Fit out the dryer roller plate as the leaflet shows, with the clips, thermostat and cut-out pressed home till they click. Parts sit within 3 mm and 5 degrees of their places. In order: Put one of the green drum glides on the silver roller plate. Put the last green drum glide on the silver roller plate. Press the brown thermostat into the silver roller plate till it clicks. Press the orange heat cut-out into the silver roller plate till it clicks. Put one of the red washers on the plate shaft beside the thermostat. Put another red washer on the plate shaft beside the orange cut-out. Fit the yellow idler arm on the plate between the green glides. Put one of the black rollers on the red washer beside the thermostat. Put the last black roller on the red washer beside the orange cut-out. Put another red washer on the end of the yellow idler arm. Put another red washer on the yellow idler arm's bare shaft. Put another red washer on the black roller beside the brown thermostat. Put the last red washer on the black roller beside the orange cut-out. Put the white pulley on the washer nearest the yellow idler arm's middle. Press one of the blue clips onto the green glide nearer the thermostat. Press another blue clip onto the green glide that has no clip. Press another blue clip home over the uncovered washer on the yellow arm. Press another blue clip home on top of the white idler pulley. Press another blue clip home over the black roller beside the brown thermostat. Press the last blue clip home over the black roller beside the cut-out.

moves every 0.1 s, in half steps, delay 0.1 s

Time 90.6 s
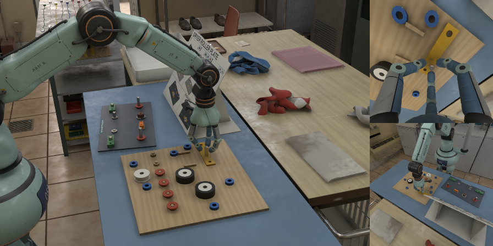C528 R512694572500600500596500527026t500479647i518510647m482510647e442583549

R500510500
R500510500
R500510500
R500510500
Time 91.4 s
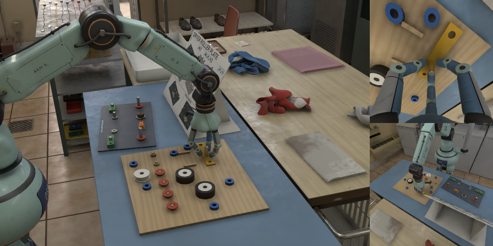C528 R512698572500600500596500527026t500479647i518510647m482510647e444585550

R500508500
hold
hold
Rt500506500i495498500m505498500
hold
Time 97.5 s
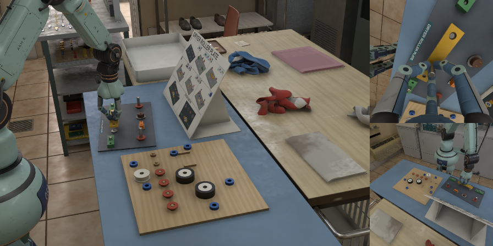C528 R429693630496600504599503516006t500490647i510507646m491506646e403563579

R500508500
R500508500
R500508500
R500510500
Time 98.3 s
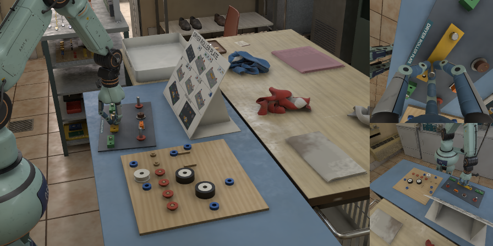C528 R429698630496600504599503516006t500490647i510507646m491506646e405565581

hold
R500502500t500506497i490494494m509496495
Rt500499500i499500500m501500500
Rt500498500i502501500m498501500
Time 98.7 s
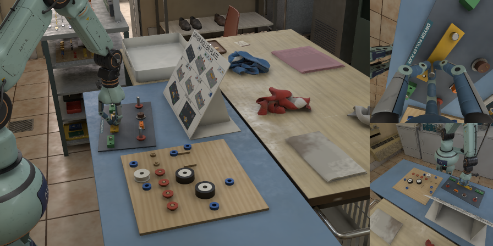C528 R429698630496600504599503516007t500490647i510507646m491506646e405565581

Rt500496500i503502500m497502500
Rt500491500i507503500m493504500
Rt500490500i507503500m492504501
Rt500495500i507503500m491504501
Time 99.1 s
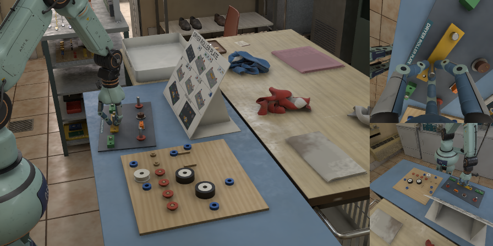C528 R429698630496600505599503516014t500485647i513509646m488508645e405565581

Ri506502500m492503502
R500492500t500501500i500499500m493503502
R498476499i498499500m493503502
R502454497i497499500m500499500
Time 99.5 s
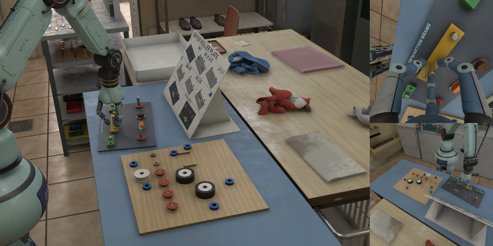C528 R429697630496600504599503516028t500480647i520511646m480511647e404565581

R507436492m504498500
R519438474t500487499i510506500m493504499
R539458448497500501500t500478500i519511500m484510500
R554478429
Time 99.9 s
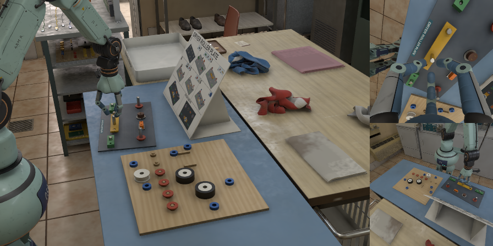C528 R430685627496600505599503516030t500477647i519511646m479512647e402558574

R561494422498500499500t500490500
R565500418
R564500417
R564500417497500498500
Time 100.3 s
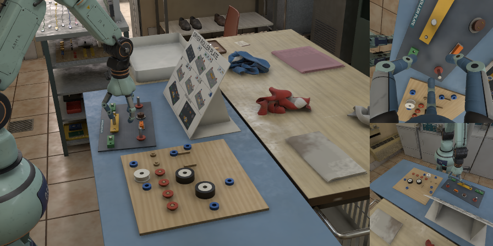C528 R443683611496600504599503516067t500458647i536521647m464521647e406555564

R564500417
R566500416
R566500416498500496500
R566500416
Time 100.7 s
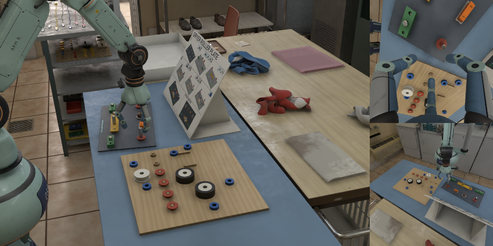C528 R458683592497600503599503516068t500458647i537521646m464521647e413554556

R565500418
R563502418497500498500
R564502417
R565504418
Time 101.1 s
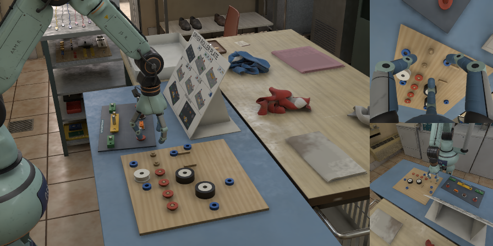C528 R472683573498600502599502516068t500458647i537521646m464521647e419555547

R565508418
R563512418498500496500
R561518422
R551524435
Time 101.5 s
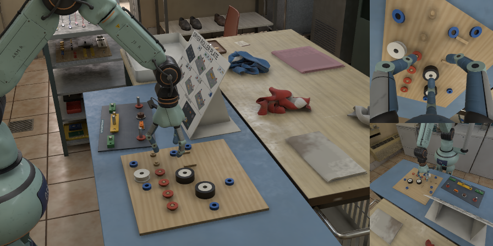C528 R486684554499600501599501516068t500458647i537521646m464521647e426560539

R538530453
R522528473
R509524489
R504516498
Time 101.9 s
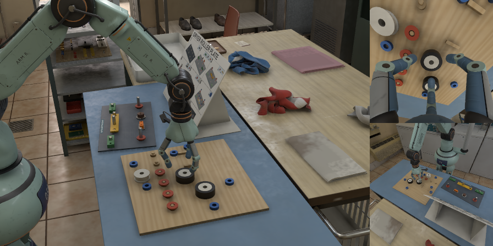C528 R495690543499600501599501516068t500458647i537521646m464521647e433566535

R500510500498500499500
hold
hold
hold
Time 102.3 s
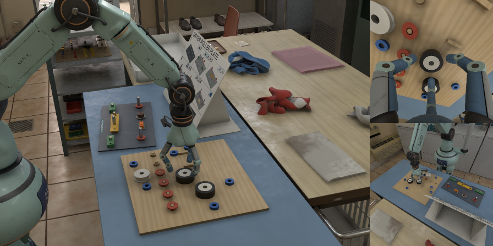C528 R495693543500600500599500516068t500458647i537521646m464521647e435567535

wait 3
R500502500
R501506498
R501506498
R501506498500498500500
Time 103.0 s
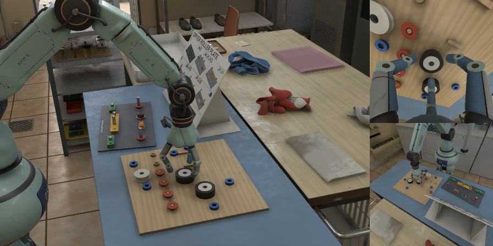C528 R495694543500600500599500516068t500458647i537521646m464521647e435567535

R500508500
R500510500
R500510500
R500508500
